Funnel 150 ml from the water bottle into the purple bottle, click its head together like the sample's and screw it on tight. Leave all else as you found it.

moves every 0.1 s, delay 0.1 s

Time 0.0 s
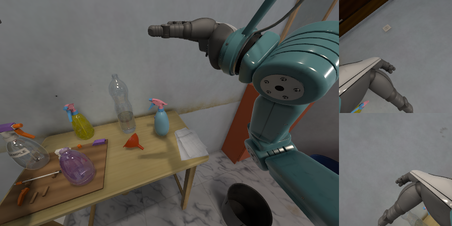C535 R500497322403490524525493597096t515488623i521606624m504606625e573567301 L412494314519485597598503481096t515512623i521394624m504394625e376551253 E495535

hold
R500499500 L500498500
R500495499e493499498 L500495499e505502506
R500490498e489497496 L500490499e510503510
R500485498e489493493 L500485498e511499509
R500482499e491489492 L500482498e512495507
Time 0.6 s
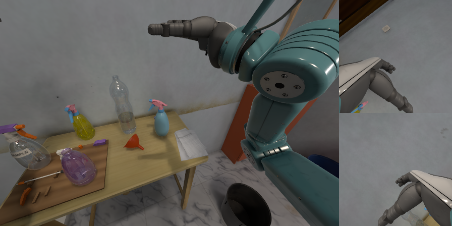C534 R498496322403490524524493597096t515488623i521606624m504606625e569568301 L410492314520485597598503481096t515512623i521394624m504394625e376553256 E495535

R500478499e491484491 L500478499e513491506
R500474500e491481491 L500475500501500500500e514487507
R500471500501500500500e490477493 L500471500e515484509
R500474500e492480493 L500475500e513484507
R501478500e494481493 L501478500e510485503
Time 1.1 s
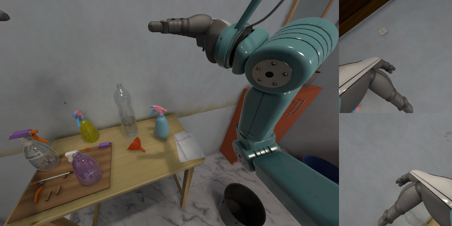C535 R493493327404490525526493596096t515488623i521606624m504606625e558569301 L405490320521484596598504479096t515512623i521394624m504394625e377559268 E495535

R500481500e497483492 L500481500e508486500
R500480500e496482492 L500480500e509486501
R500480500e496482492 L500480500e509486500
R500479500e496481493 L500479500e509484501
R500480500e497481493 L500480500e509484501
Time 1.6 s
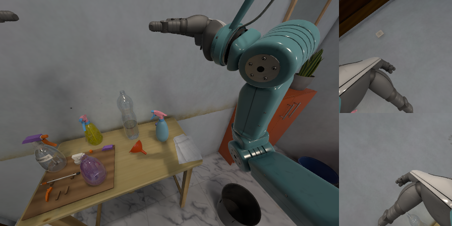C535 R498497331403490523524493597096t515488623i521606624m504606625e561574304 L410493323519484597598504481096t515512623i521394624m504394625e388566271 E495535

R500480500e497482493 L500480500e509485500
R500479501e496481493 L500479500e509484500
R500478501e496479494 L500478500e510482502
R500479500e496480495 L500479501e510483502
R500480500e496481495 L500480501e509484501
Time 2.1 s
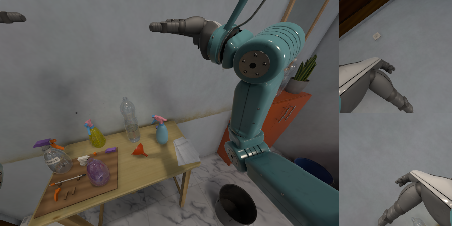C535 R496493335403490524525492597096t515488623i521606624m504606625e557572303 L408490327520484597598504480096t515512623i521394624m504394625e390565275 E495535

R500481500e497482494 L500481500e509485500
R500480501e497481494 L500480500e509484501
R500481501e497481495 L500481501e509484501
R500482500e496482495 L500482501e509485501
R500481500e496482495 L500482501499500500500e510484501
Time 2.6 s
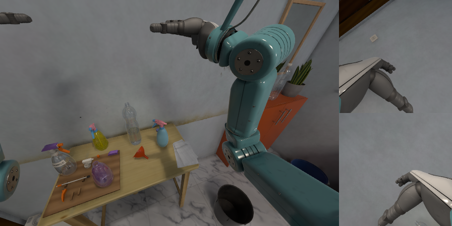C536 R496496337403490524525493597096t515488623i521606624m504606625e555575302 L408492329520484597598504480096t515512623i521394624m504394625e394569278 E495535

R500480500e496481495 L500480500e510483501
R500480500e496480495 L500479500e511484501
R500479501499500500500e495480495 L500479500e512484502
R500478501e494478496 L500478501e514483503
R500479501e495480495 L500479501e514483503
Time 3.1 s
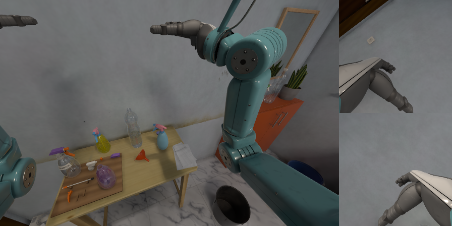C535 R496491341403490524525493597096t515488623i521606624m504606625e553570303 L408487334520485597598503480096t515512623i521394624m504394625e400566283 E495535

R500481501e495482494 L500481501e515485503
R500484501e495485493 L500484500e516488501
R500488500e494489494 L500488501e517492502
R500492500e494493496 L500492501e517496504
R500497501e494498498 Le514499505
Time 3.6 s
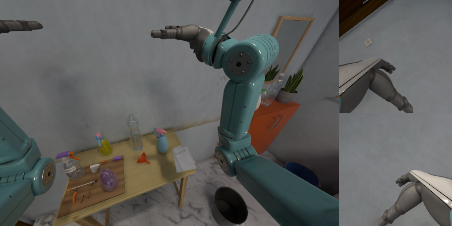C535 R499499341404490527528493596096t515488623i521606624m504606625e552578298 L411496336523485596597503477096t515512623i521394624m504394625e410577286 E495535

hold
hold
hold
hold
hold
B503502502
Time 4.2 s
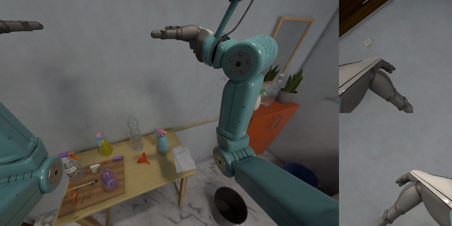C535 R499500341404491527528493596096t515488623i521606624m504606625e551579298 L411496337523485596597503477096t515512623i521394624m504394625e413577287 E495535

B510508509
B521517519
B531527529
B539534536
B544537540
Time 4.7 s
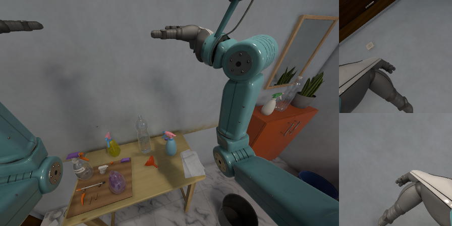C535 R492500345403490522522493597096t515488623i521606624m504606625e548578302 L404496335518485597598504483096t515512623i521394624m504394625e411577286 E495535

B545538542
B543537541
B539534537
B533528530
B524520522
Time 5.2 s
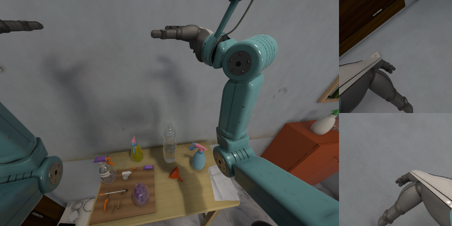C535 R493500344403491524524493597096t515488623i521606624m504606625e549578300 L405496337520485597598503481096t515512623i521394624m504394625e412577286 E495535

B513511512
hold
hold
hold
hold
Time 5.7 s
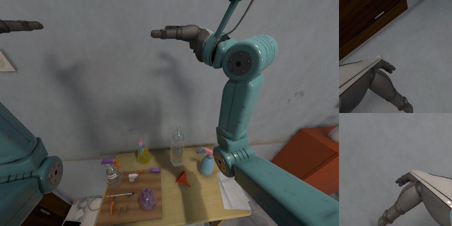C535 R498496345404490525526493596096t515488623i521606624m504606625e550575304 L410492338521485597598504479096t515512623i521394624m504394625e413573290 E495535

hold
hold
hold
E501501
E506513
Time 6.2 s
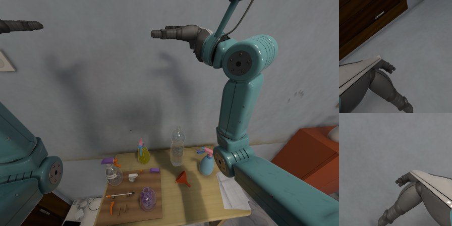C535 R498496345404490525526493596096t515488623i521606624m504606625e550575303 L410492339521485597598503479096t515512623i521394624m504394625e413573289 E495535

E515533
E521546
E519541
hold
hold
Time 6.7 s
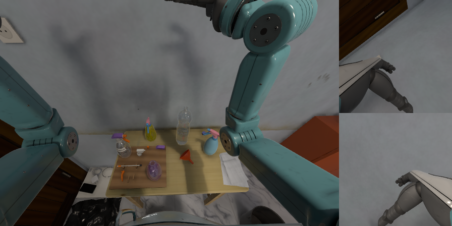C544 R504494345405490530531493595096t515488623i521606624m504606625e554573300 L415490343526485595597503474096t515512623i521394624m504394625e416571293 E499545

hold
hold
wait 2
R501503500 L501503500
R504517501498504498500e515508496 L509514501496502500500t500494501i500506501m500506500
R507532501495508496500e531514493 L519528502493505501500t500489501i500511501m500512500
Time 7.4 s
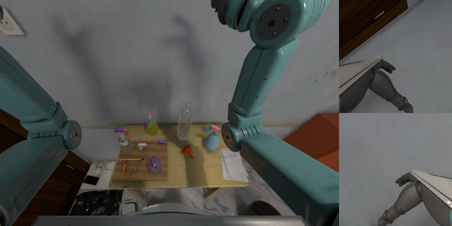C546 R507496346406491532533494594096t515488623i521606624m504606625e556574300 L419493345528485595596503472096t515512623i521395624m504394625e418573296 E500546

R510545501494510495500e542516489 L527539502490507501500t500489501i500512501m500512500
R511552502493511494500e544517486 L530545502489508501500t500488500i500512500m500512500
R511555503492512493500e532519483 L531547502488508501500t500488500i500511500m500512500
R511555503492512493500e517523479 L531547503488508501500t500488500i500511500m500512500
R510556502492512493500e509526477 L530547503488508501500t500488500i500511500m500512500
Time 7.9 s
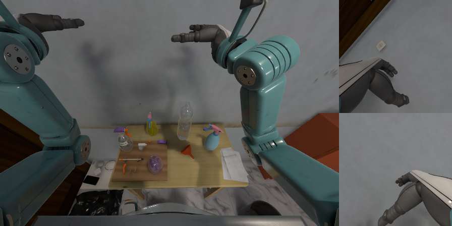C546 R510522346414505551552500586096t515488623i521606624m504606625e572583292 L431515346541503591591498459064t515493624i521414626m504413625e420584290 E500546

R510555502492512494500e507525477 L531548503488508501500t500489500i500511500m500512500e504521483
R511555503492512494500e506523477 L531548503487508501500t500490500i500512500m500512500e496517483
R511555504492512493500e504521476 L530547503487508501500t500491500i500506500m500505500e497516483
R511555504492512493500e503519476 L530547503488509501500t500497500i500505500m500505500e503517482
R510555503493512493500e502518477 L531547503488509501500t500497500e508517482
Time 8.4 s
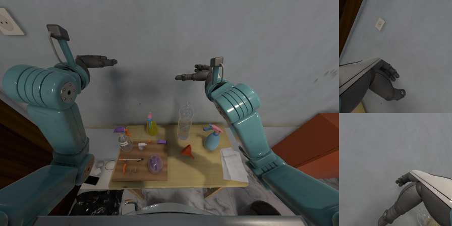C546 R519552350429523566569504573096t515488623i521606624m504606625e578596281 L450541348552523582585490449034t515478625i521429626m504429625e425595281 E500546

R510555503493513493500e501516478 L532548503488508501500t500497499i500504499e506515483
R510556504492513493500e499514479 L532547503488508501500t501487497i500510498m500505499e499510486
R510555504492512494500e497512481 L531548504488508501500t500498500i500502500m500501500e495507488
R510555503492512494500e496511482 L530548504488508500500i500497501m500499500e500508489
R510555504492512494500e494510485 L530548503488508501500e507509489
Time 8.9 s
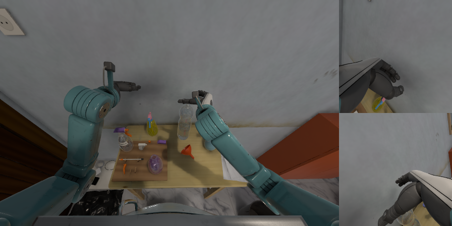C546 R525582352448539576584504555096t515488623i521606624m504606625e578604269 L467567349563540567577479440021t516471623i521436625m504433625e426601273 E500546

R510554504492512494500e492508488 L532547503488508501500i500497500e505506493
R509547503493511494500e492506491 L532547503488508501500e499502497
R507538503495509495500e493504494 L530548502488508500500e500502496
R503521502e495502497 L529549499489507499500e504505494
R501508500 L529549495489505498500e500503495
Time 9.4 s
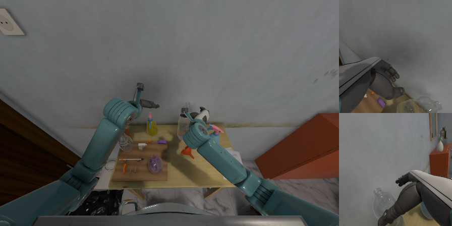C546 R530606354468552579593500538096t515488623i521606624m504606625e575608263 L484593350571553547568466436028t515474624i521432625m504431625e428604269 E500546

R501501499499500500500 L528549492490504498500e501504494
L526550491490504497500e505506491
L526551489490503497500e503504494
L526550488491503497500e502502497
L526550489491503497500e501500501
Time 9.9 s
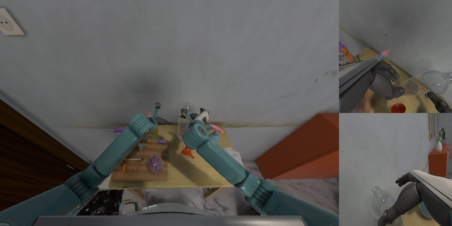C546 R531607354468553578593500538096t515488623i521606624m504606625e575608263 L499619345576557532562451439028t515474624i521432625m504431625e429606266 E500546

L526550489490503496500e507501500
L526550489490503496500e514503497
L526550488490503497500e519504495
R500500500 L527550488491503497500e522503497
L526549489491503497500e523502499
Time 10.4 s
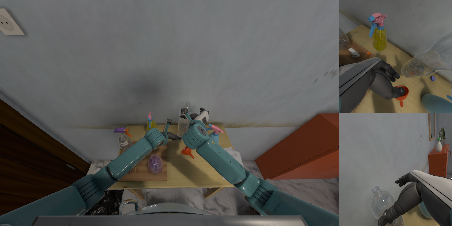C546 R531607354468553578593500538096t515488623i521606624m504606625e575608263 L513646338581556517555437445028t515474624i521432625m504431625e435608265 E500546

L522543490492502497500e522501501
L517534492493502498500
L510519496
L503507499
hold
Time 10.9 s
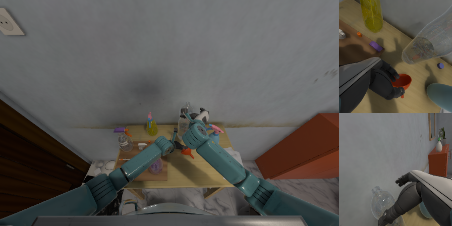C546 R531607354468553578593500538096t515488623i521606624m504606625e574608263 L522663334584554508551429451028t515474624i521432625m504431625e445608265 E500546

L499500500
hold
hold
L509505500
L517511500e515495507
L521513500500501500500e516492512
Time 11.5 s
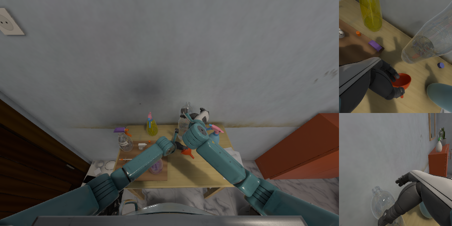C546 R531607354468553578593500538096t515488623i521606624m504606625e575608263 L524664334584554509551429451028t515474624i521432625m504431625e446607265 E500546

L518513500e514491512
L511507500e510494507
L504502500e504498502
hold
hold
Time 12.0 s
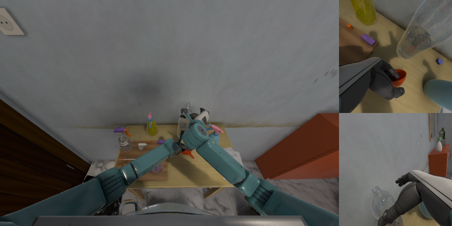C546 R531607354468553578593500538096t515488623i521606624m504606625e575608263 L530668334584554508550429451028t515474624i521432625m504431625e452604270 E500546

hold
Lt500495500i500505500m500505500
hold
Lt500495500i500505500m500505500
Lt500496500i500505500m500505500
Lt500496500i500505500m500505500
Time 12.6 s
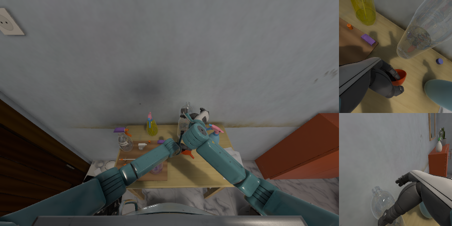C546 R531607354468553578593500538096t515488623i521606624m504606625e575608263 L530668334584554508550429451017t515469624i521437625m504437625e452604270 E500546

Lt500496500i500505500m500505500
Lt500496500i500505500m500505500
Lt500496500i500505500m500505500
Lt500496500i500505500m500505500
Lt500496500i500506500m500505500
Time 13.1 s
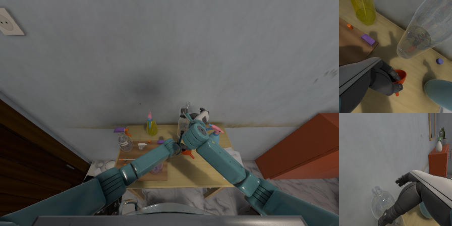C546 R531607354468553578593500538096t515488623i521606624m504606625e575608263 L530668334584554508550429451004t516463624i521445626m504445626e452604270 E500546

Lm500505500
Lt500495498i500503498m500501499
Lt501489496i499506497m500502498
Lt501484494i499507496m500503497
L500492500e494499503
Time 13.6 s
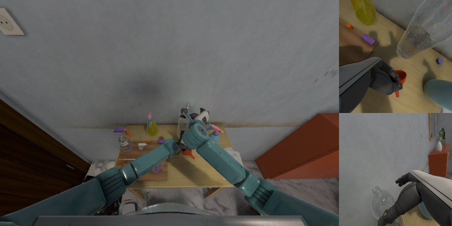C546 R531607354468553578593500538096t515488623i521606624m504606625e575608263 L530668334584554508550429451000t516462624i521447625m504447625e452604270 E500546

L500478500i499509497m500505498e486497508
L497467500502502499500i499510496e479497508
L490463499505506499500e472499505
L482463497509512500500e462499503
L473464495514519500500e452497501
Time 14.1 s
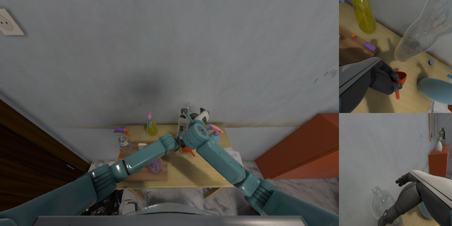C546 R531607354468553578593500538096t515488623i521606624m504606625e575608263 L528655334584553506547432444000t515461624i520447625m504447626e444604272 E500546

L467464495517523499500e446494499
L464463494518525499500
L464463494519525499500
L464463494519525499500
L464463494519525499500
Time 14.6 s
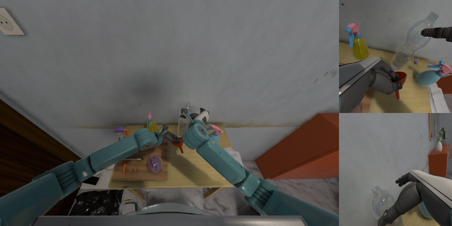C546 R531607354468553578593500538096t515488623i521606624m504606625e575608263 L510636330583555488517455412000t515461624i520447625m504447626e417599272 E500546

L464462495519525499500
L465463494519526499500
L465463493519526499500e459451505
L466468490519524498500
L468477484520522498500
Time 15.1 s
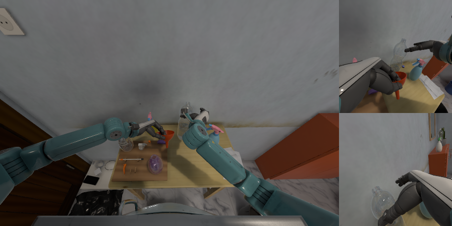C546 R531607354468553578593500538096t515488623i521606624m504606625e575608263 L491616325574561472473488404000t515461624i520447625m504447626e392579274 E500546

L472487475522521498500
L474495467523521497500
L476501463523520497500
L480503465521517497500
L485507473516513498500
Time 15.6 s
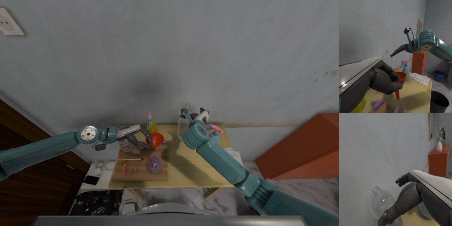C546 R531607354468553578593500538096t515488623i521606624m504606625e575608263 L477612310566570473442525423000t515461624i520447625m504447626e378571261 E500546

L491516485509508499500
L497518494504504499500
L500511498
L500503500500501500500
hold
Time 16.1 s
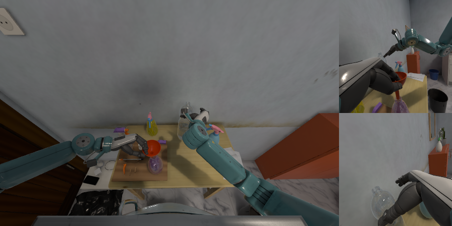C546 R531607354468553578593500538096t515488623i521606624m504606625e575608263 L474618304565572475435535432000t515461624i520447625m504447626e377575252 E500546

Lt500487495m501506497
L500500500
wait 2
R498515499 L500505500503500496500
R497531498499500500500 L500511499507500493500
R496543496499499499500e501505487 L500518498506500493500
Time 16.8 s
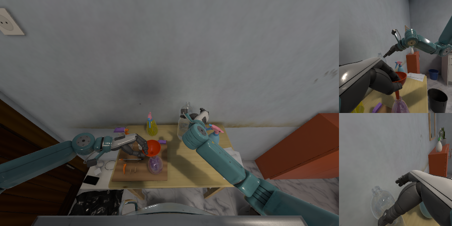C546 R530609354468553578593500538096t515488623i521606624m504606625e574608262 L473619304566571476436537433000t515461624i520448625m504447625e378576252 E500546

R496548496499499499500e501504488 L500523499504500496500
R498552498e499504490 L500525500
R500551500e497504492 L500523501
R503543503501500501500e497502495 L500514500
R505533504502501501500e497501498
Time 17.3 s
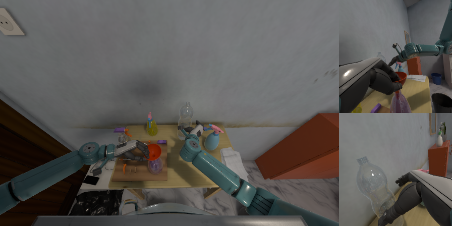C546 R529634353468555577592500539096t515488623i521606624m504606625e574611257 L474630304571568480438546436000t515461624i520448625m504447625e383586247 E500546

R504519503
hold
hold
hold
hold
R498505509
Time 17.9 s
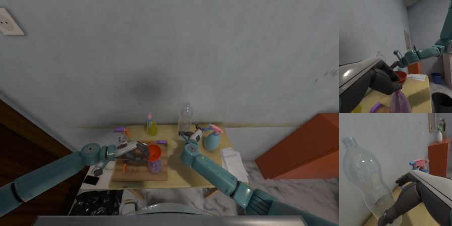C546 R530643354468553579593500538096t515488623i521606624m504606625e573611256 L474631304571568480438546436000t515461624i520448625m504447625e384587247 E500546

R494512518
R492515524
R492516524
R492515523
R493512519
